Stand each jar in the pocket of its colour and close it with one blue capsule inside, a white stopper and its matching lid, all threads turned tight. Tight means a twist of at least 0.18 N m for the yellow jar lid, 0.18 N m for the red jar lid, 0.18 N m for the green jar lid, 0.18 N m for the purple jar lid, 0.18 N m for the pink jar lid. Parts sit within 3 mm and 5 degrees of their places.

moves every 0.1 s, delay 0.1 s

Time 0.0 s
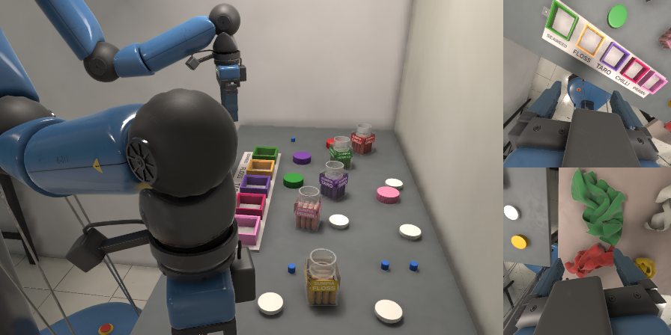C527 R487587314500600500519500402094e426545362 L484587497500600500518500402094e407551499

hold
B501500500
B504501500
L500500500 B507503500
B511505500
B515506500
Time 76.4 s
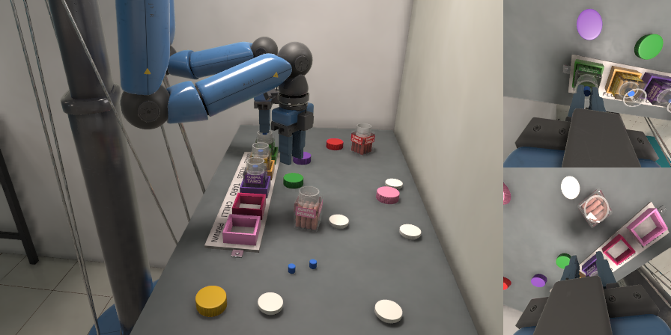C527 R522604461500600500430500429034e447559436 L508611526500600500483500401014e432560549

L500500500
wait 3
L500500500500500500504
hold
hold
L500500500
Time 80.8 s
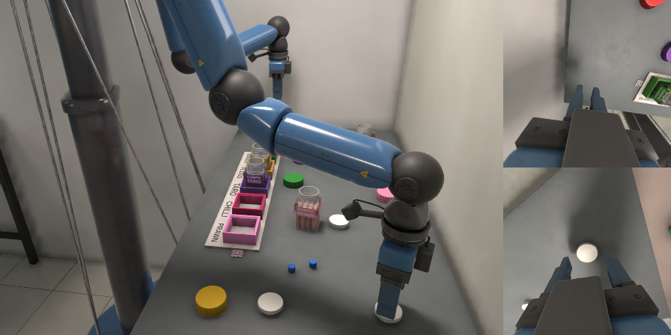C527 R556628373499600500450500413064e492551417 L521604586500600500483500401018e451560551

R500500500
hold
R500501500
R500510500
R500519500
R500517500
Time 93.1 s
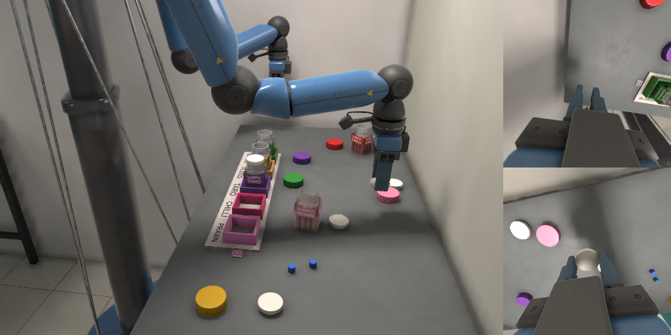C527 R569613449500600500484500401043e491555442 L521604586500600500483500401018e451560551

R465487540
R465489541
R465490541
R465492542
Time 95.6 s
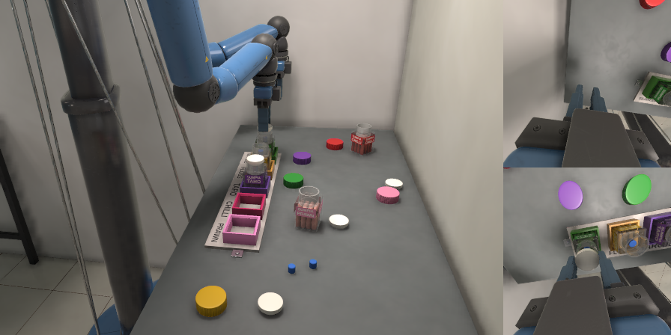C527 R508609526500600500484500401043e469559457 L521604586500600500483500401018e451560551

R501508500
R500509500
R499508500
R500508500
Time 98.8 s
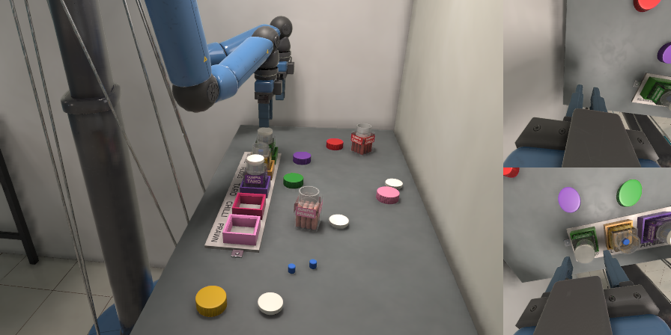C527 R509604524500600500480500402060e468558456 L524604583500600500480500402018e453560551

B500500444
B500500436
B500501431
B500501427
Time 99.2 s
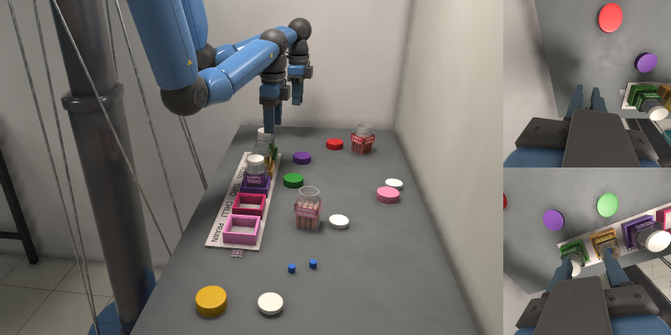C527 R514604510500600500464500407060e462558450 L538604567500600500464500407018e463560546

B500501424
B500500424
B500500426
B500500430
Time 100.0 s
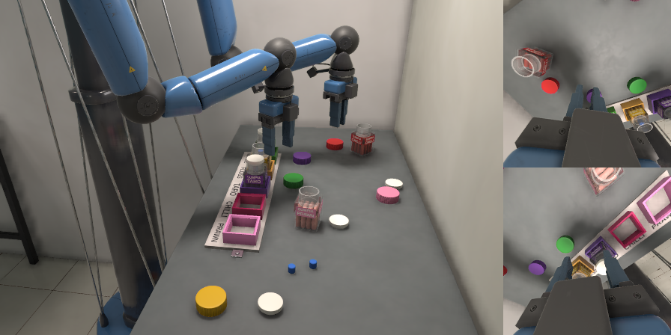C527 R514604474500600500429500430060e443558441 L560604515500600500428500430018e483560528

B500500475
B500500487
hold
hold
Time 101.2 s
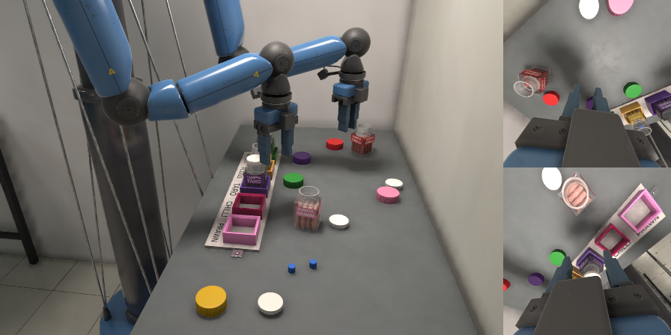C527 R512604460500600500423500436060e437559439 L566604510500600500421500438033e488560524

R497500447 L527500541500504500539
R497500446 L527501541501505499500
R497499446 L526502540501505499500
R496500446 L523503537500504500500
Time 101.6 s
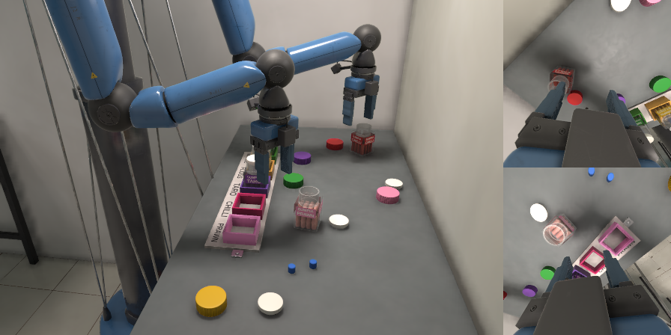C527 R510604437500600501423501436060e432560435 L578604527500600500417500444079e498558526

R496500446 L519505531500503500500
R496500446 L515508524501503499500
R497499446 L508510513
R497499447 L502510503
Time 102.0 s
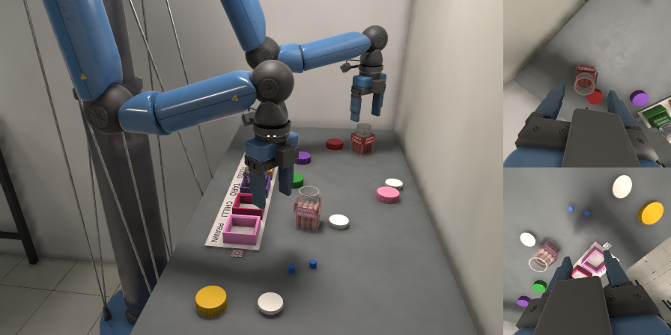C527 R508604414500600501423501436060e431560432 L586607540500600500415500448079e507555530

R497500452 L500507499
R497500459 L500503499500500500500
R498499471
R499500483
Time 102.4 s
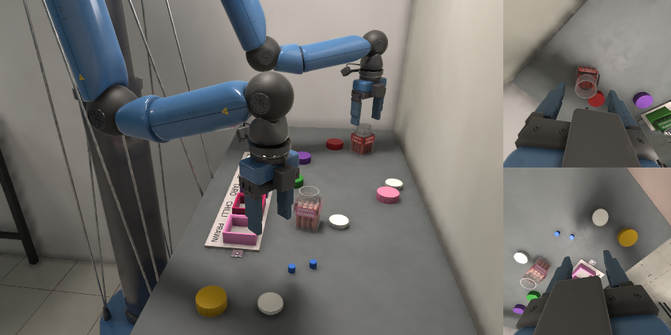C527 R506604394500600501423501436060e434559428 L587610540500600500415500448079e507555530

R500500492
hold
hold
hold
hold
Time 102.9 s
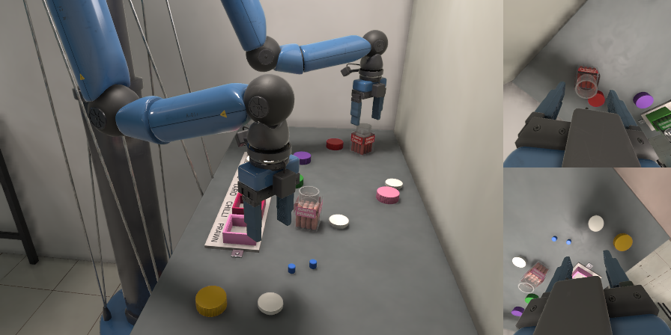C527 R505604391500600500423500436060e435559426 L587610540500600500415500448079e507555531

hold
R500500501
hold
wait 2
L499508502500498500500
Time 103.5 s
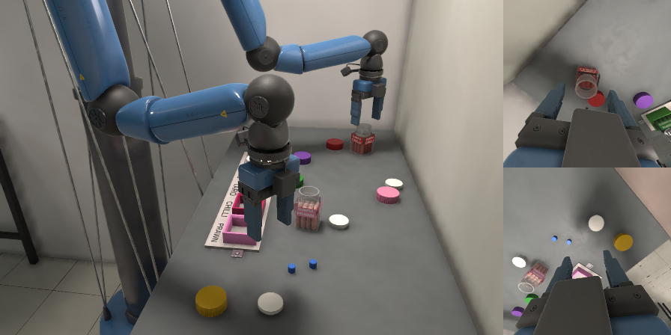C527 R506604392500600500423500436060e435559427 L587610540500600500415500448079e507555530

L498517504500497500500
L498526503500498500500
L499531501500499500500
L500527500
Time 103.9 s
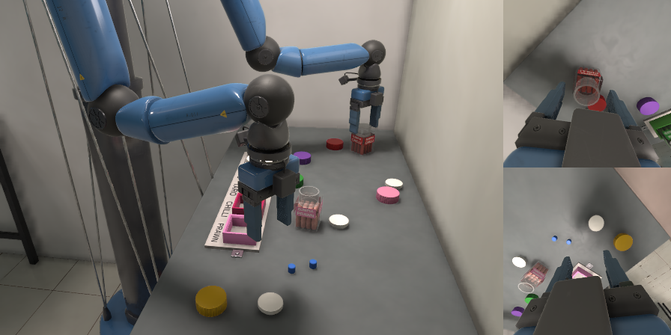C527 R505604392500600500423500436060e435559427 L586619541500600500416500445079e507555531

L501519500500500500477
L500512500
L500506500
hold
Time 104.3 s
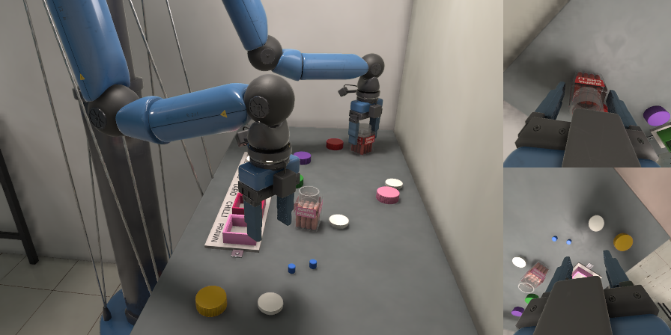C527 R506604392500600500423500436060e435559427 L586627541500600500416500445079e508554531

L500500500
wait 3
L500500500500500500494
hold
hold
L500496500
L499490499
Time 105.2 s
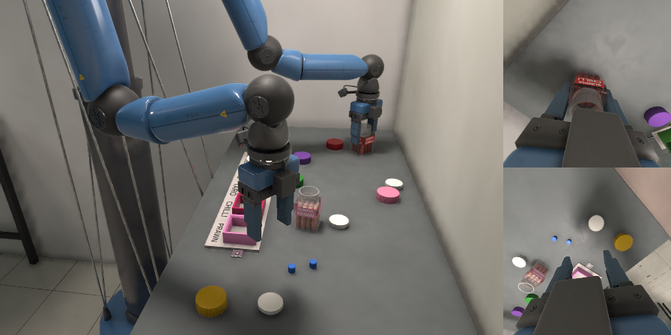C527 R505604392500600500423500436060e435559427 L586627541500600500416500445060e508554531

L497478494500498500500
L494467487500495500500
L489464476500493500500
L484467465500492500500
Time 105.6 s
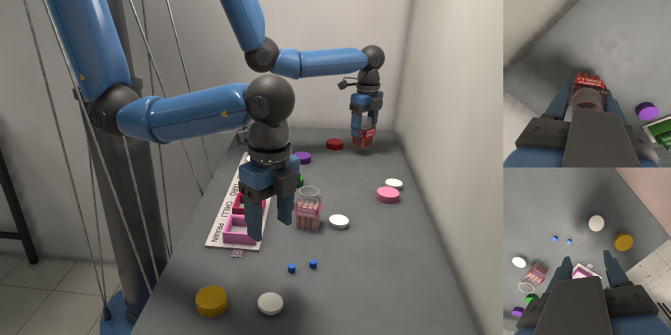C527 R506604392500600500423500436060e435559427 L585618538500600500418500442060e505555530

L480472459500491500500
L479478456500491501500
L477483454499491501500
L475486454499491501500
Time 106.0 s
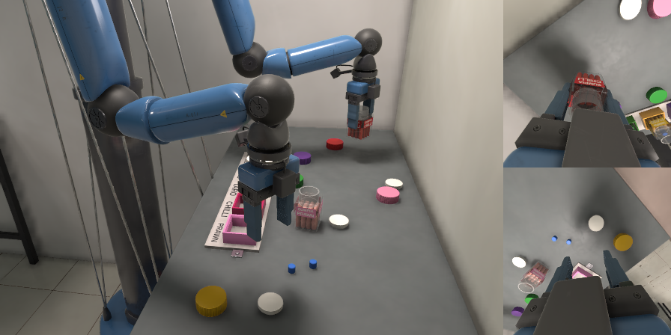C527 R505604391500600500423500436060e435559427 L577606521501600501426501432060e497558526

L473490455499491500500
L472492455500491500500
R500499500 L469495455500491501500
L467498457499492501500
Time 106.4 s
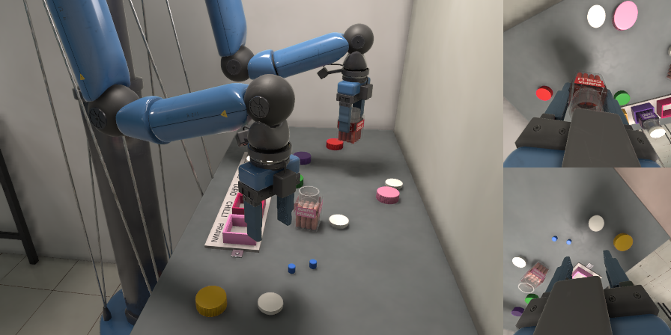C527 R506604392500600500423500436060e435559427 L565601502501600501436501423060e489559523

L465500459499492500500
R500500500 L463500461499491500500
L461500463499491501500
L459500464500491501500
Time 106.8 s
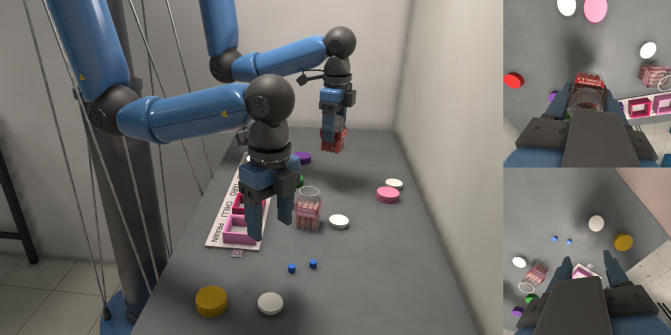C527 R506604391500600500423500436060e435559426 L549600485501600500447501415060e481560523

L457501466500491500500
L455501469499491500500
L454501471499491501500
L453502473500491501500
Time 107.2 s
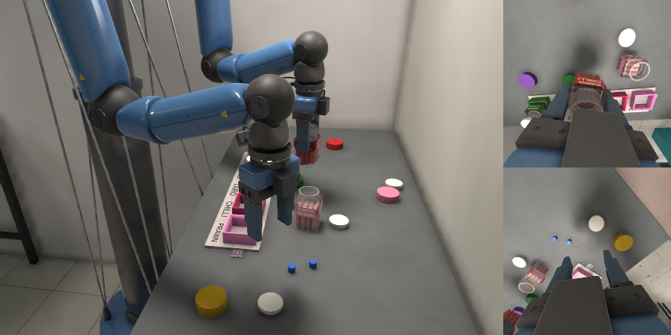C527 R506604391500600500423500436060e435559426 L530600471501600500459501409060e475560526

L453505474500491501500
L453509475499491501500
L456514478499491501500
L461519481500491500500
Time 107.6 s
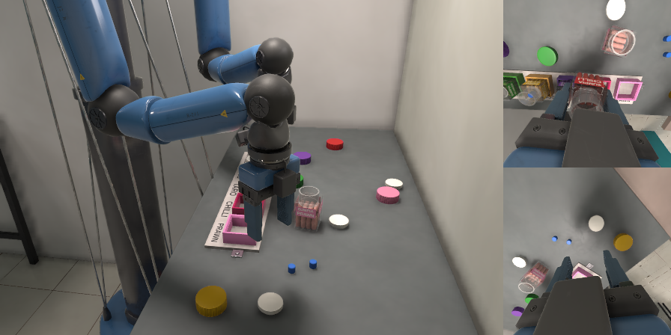C527 R506604391500600500423500436060e435559426 L509602460501600500472501404060e474560530

L472524486500493500500
L482525492499495501500
L491521496499496501500
L497514499
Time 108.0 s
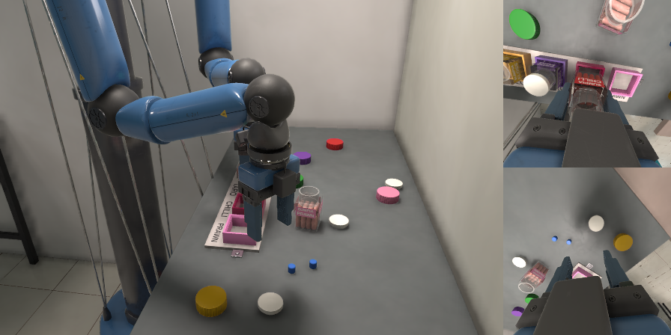C527 R506604391500600500423500436060e435559426 L496611454500600500482500402060e474560531

L500507500500500500500
L500503500
L500501500
hold
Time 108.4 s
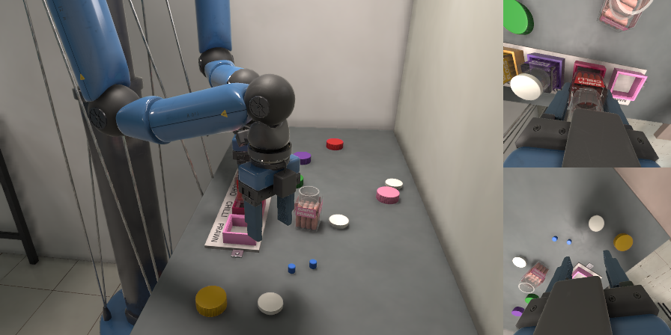C527 R506604391500600500423500436060e435559426 L495616454500600500483500401060e474560531

hold
L501506500
L501513499
L501517499
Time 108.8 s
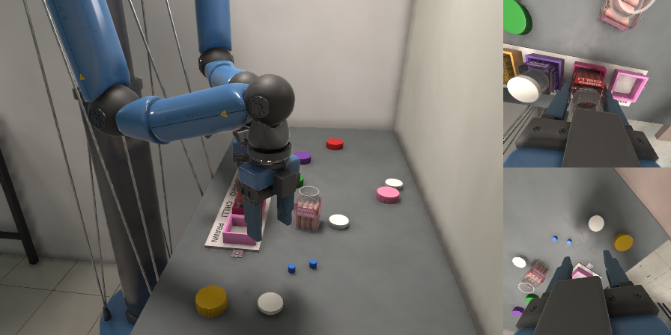C527 R506604391500600500423500436060e435559426 L496618454500600500483500401060e474560531

L500519500
L500515500
L500508500500500500512
L500503500
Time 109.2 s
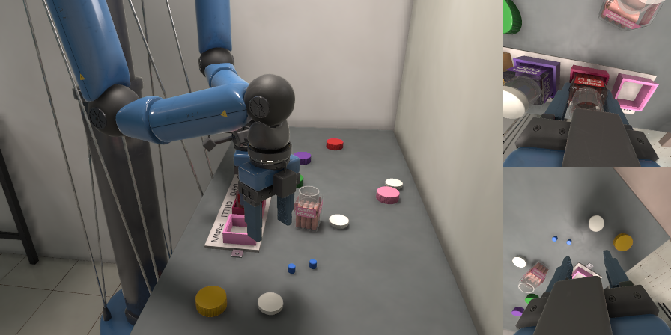C527 R506604391500600500423500436060e435559426 L496625454500600500483500401060e474560531

hold
hold
hold
hold
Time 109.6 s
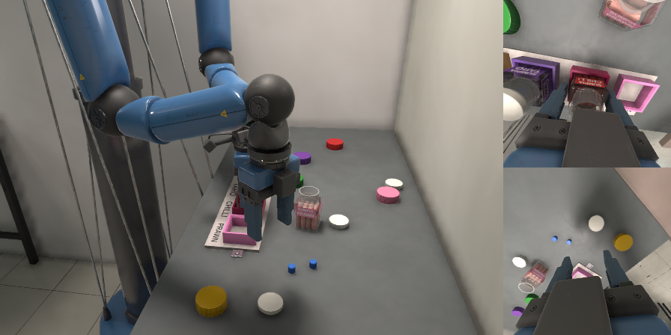C527 R506604391500600500423500436060e435559426 L496625454500600500483500401072e474560530

hold
hold
L500495500
L500489500
L500482500
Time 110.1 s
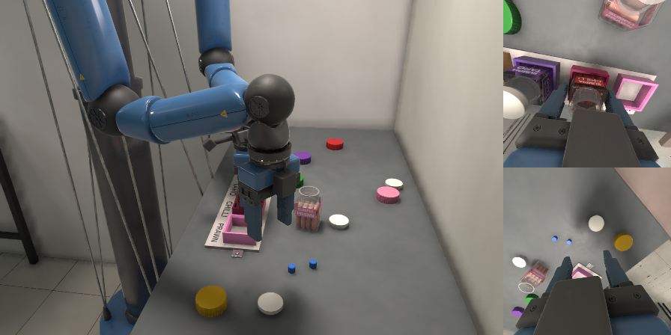C527 R506604391500600500423500436060e435559426 L496624454500600500483500401072e474560530

L502477500
L513475499
L526475498
L539478498
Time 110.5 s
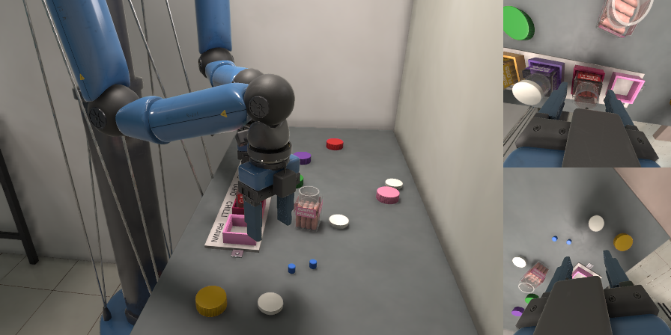C527 R506604392500600500423500436060e435559426 L500614454500600500483500401072e474560530

L548483498
L553486500
R501500502500499500520 L554489503
R504500511500497500500 L552492509
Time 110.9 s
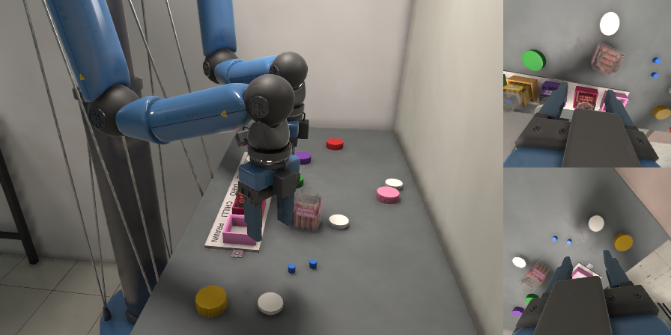C527 R506604391500600500423500436060e435559426 L521607453500600500483500401072e478560521

R509500521500494500500 L551493514
R515499533500490500500 L550495520
R519499543500488500500 L548496525
R520500547500487500500 L544497531
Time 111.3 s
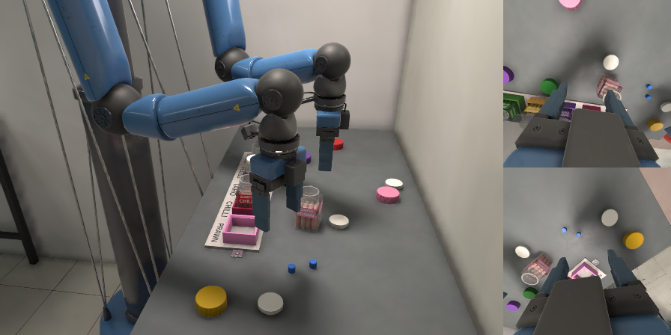C527 R511604402500600500431500427080e436559428 L543604459499600500483500401072e487559514

R520501547500487500500 L541499535
R521501547500487500500 L538500538
R521502546501487500500 L534500540
R519503544501487500500 L530500537
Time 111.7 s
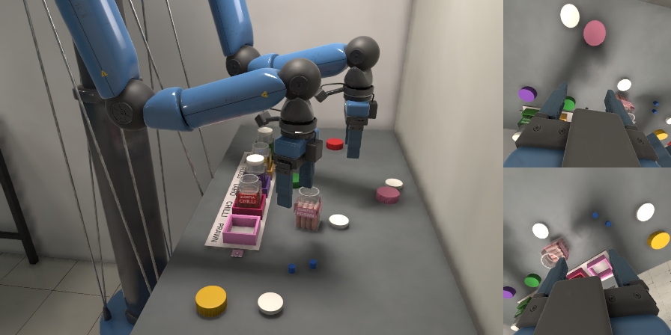C527 R521604423499600499447499415080e442558431 L562604474499600500483500401072e494558515

R517504541500487499500 L524501532
R515505534500489499500 L516501523
R511507526501492500500 L509500514
R506509514501496500500 L504500506
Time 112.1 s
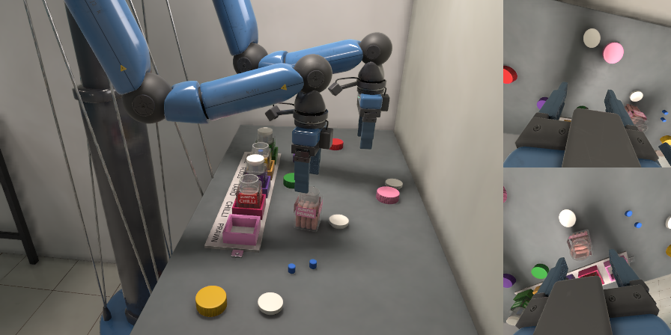C527 R529606439500600499463499407080e449556435 L572604486500600500483500401072e499557517

R501510504
R500507500
R500503499
hold
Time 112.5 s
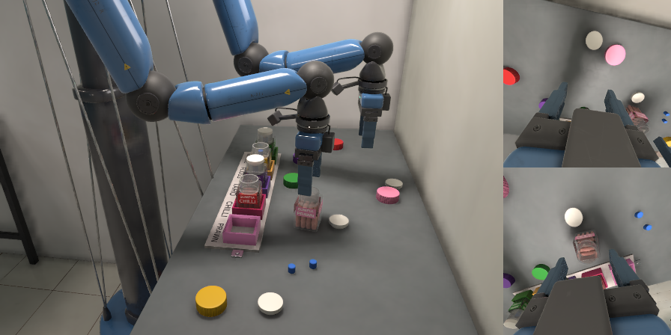C527 R530610441500600500465500406080e450555436 L572604487500600500483500401072e499557517

R500500500
hold
hold
R500507500
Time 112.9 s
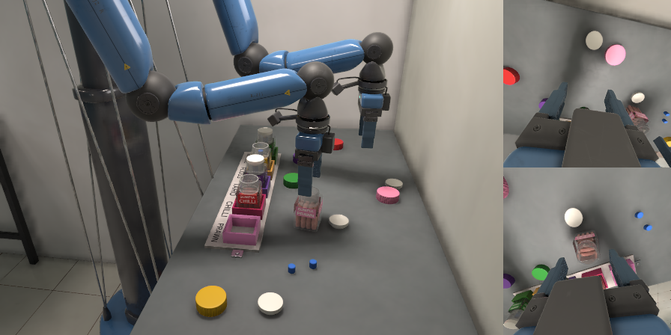C527 R530610441500600500465500406080e450555436 L572604487500600500483500401072e499557517

R500516500500499500500
R500526500
R500531500
R500527500
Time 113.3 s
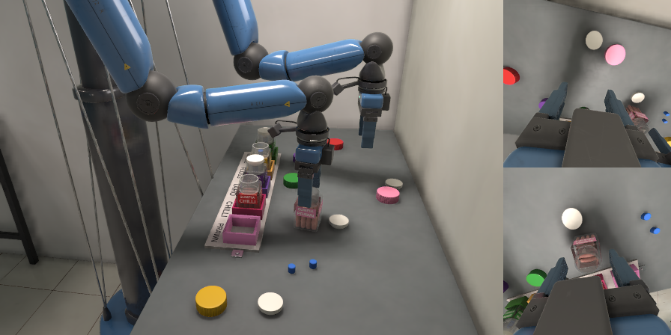C527 R530619441500600500466500406080e450555436 L572604487500600500483500401072e499557517

R500519500500500500477
R500512500
R499507500
hold
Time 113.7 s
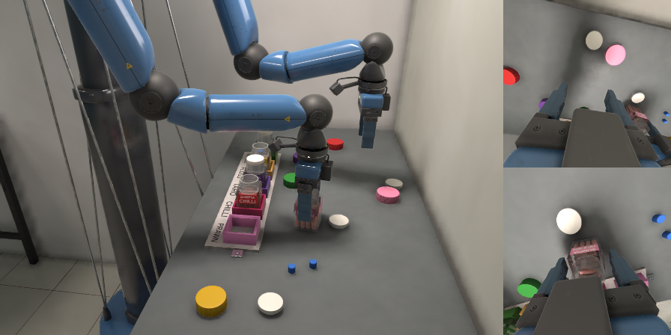C527 R530627441500600500466500406076e452555436 L572604487500600500483500401072e499557517

hold
hold
R500496501
R499490499500500500495
R494480493500499500500
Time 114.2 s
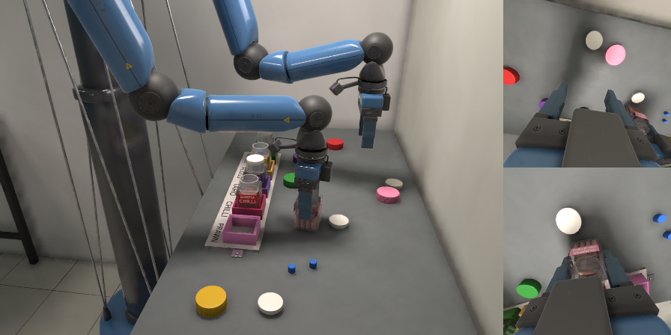C527 R530627441500600500466500406060e451555436 L572604487500600500483500401072e499557517

R487471486500497499500
R477471477500495500500
R468477471500495501500 L499499500
R460483474500495500500
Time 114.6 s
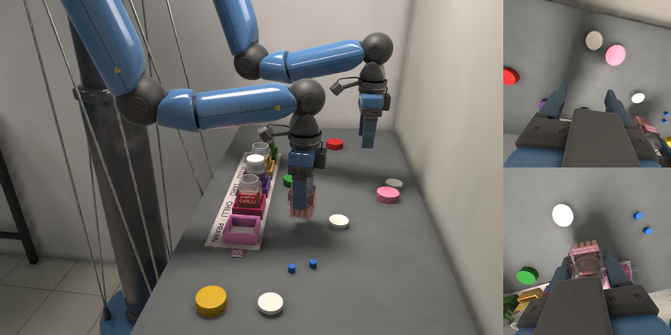C527 R524616436500600500470500405060e444557434 L572604487500600500483500401072e499557517

R454489481500494500500
R452495490499494501500
R454499499499494501500
R461503504500495500500
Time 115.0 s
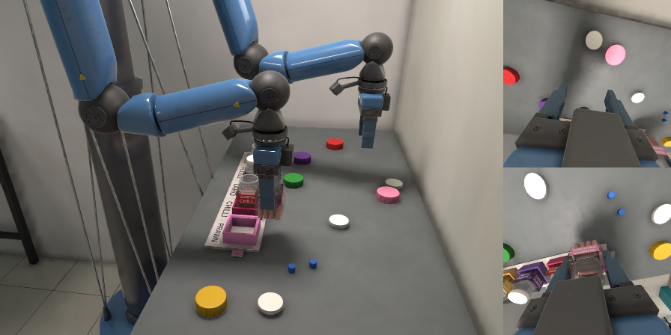C527 R505611428500600500478500403060e426560433 L572604487500600500483500401072e499557517

R470507505500496500500
R483510503
R495511500
R500507500
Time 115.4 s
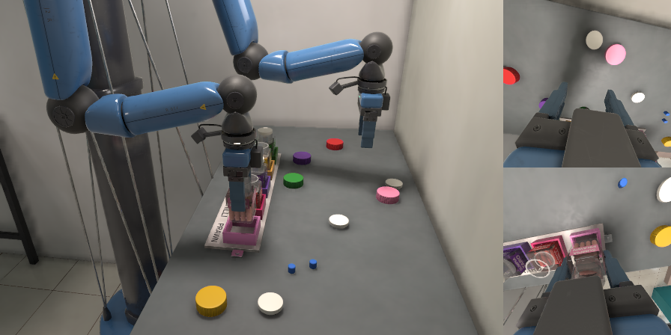C527 R492613430500600500483500401060e412560434 L572604487500600500483500401072e499557517

R501503500
hold
hold
hold
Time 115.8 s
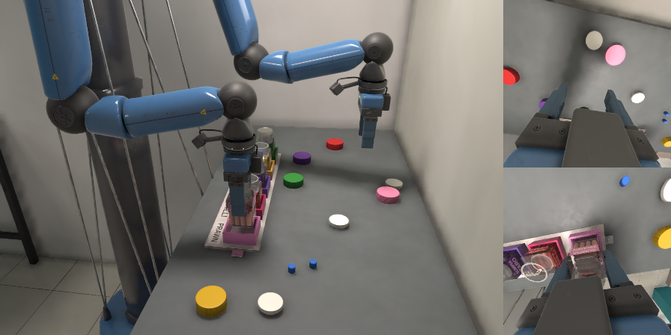C527 R492616430500600500483500401060e412560434 L572604487500600500483500401072e499557517

R500506500
R500513500
R500518500
R500519500
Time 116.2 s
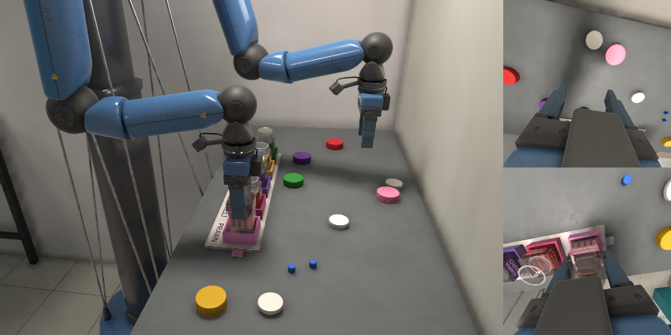C527 R492618430500600500483500401060e412560434 L572604487500600500483500401072e499557517

R500515500
R500508500500500500512
R500503500
hold
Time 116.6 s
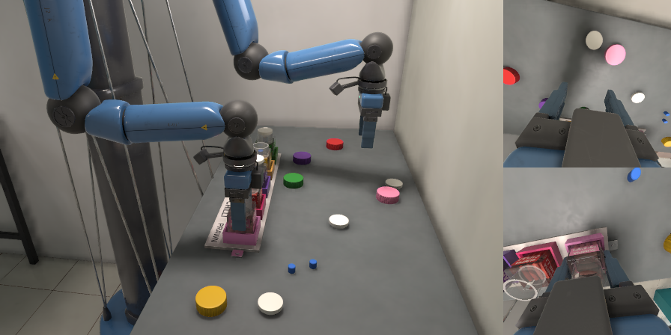C527 R492625430500600500483500401060e413560434 L572604487500600500483500401072e499557517

hold
hold
hold
hold
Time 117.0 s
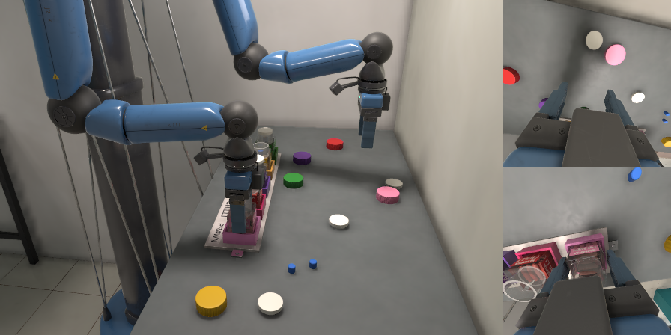C527 R492625430500600500483500401072e413560434 L572604487500600500483500401072e499557517

hold
R499495500
R499489500
R500483500
R501477500500500500464
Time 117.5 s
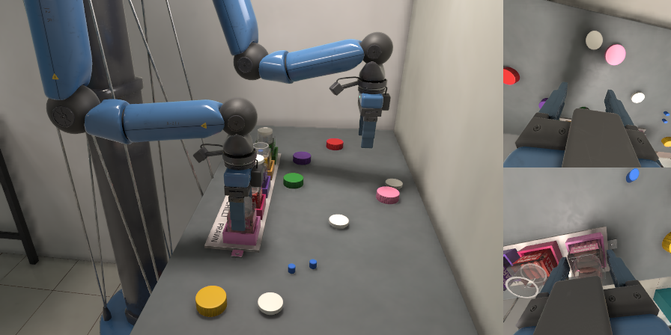C527 R492623430500600500483500401072e412560434 L572604487500600500483500401072e499557517

R507471498
R515468496
R526472491
R536479486
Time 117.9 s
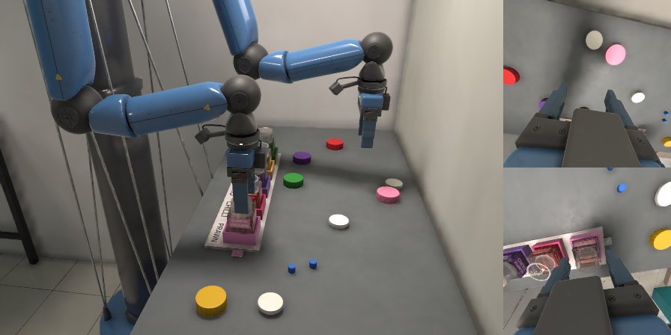C527 R495611429500600500483500401062e416560434 L572604487500600500483500401072e499557517

R539489477
R536499470
R528510464
R519519462
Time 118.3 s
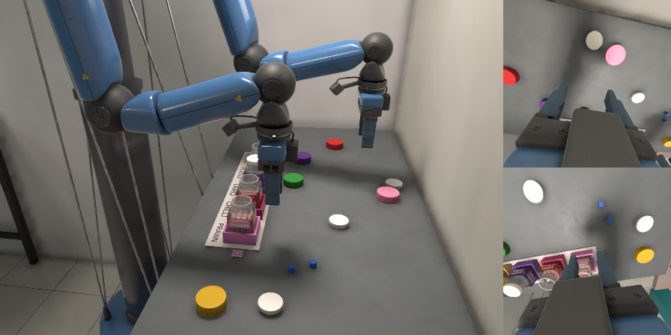C527 R511606419500600500483500401036e433560432 L572604487500600500483500401072e499557517

R512526466
R507530471
R503530481
R501528491
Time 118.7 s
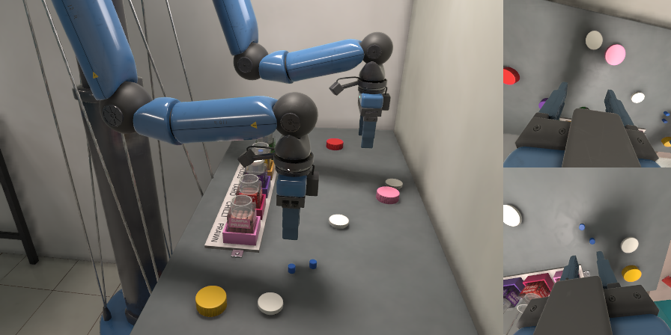C527 R517616403500600500483500401036e441558427 L572604487500600500483500401072e499557517

R500521497
R500514499
R500508500
hold
